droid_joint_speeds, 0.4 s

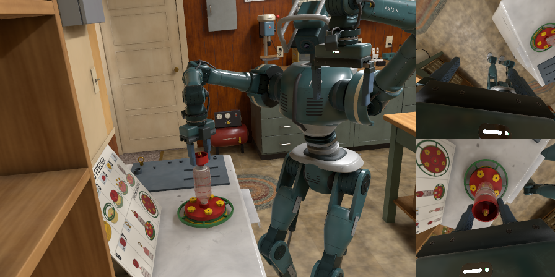R joints 109 20 -107 75 -70 85 -38, 535 -97 213, 0 0 -100, -100 2 0, 51. L joints -22 142 39 78 135 -103 22, 435 318 444, 0 0 -100, 0 -100 0, 110. Torso joints 421. Base. Camera 1187 716 653, -61 -72 -34, -74 67 -8

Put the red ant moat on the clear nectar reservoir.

[-0.08, 0.00, -0.03, 0.01, -0.05, -0.08, 0.01, 0.63, -0.02, 0.01, 0.00, -0.02, 0.00, 0.00, -0.01, 0.00, 0.000, 0.000, 0.000, 0.000]
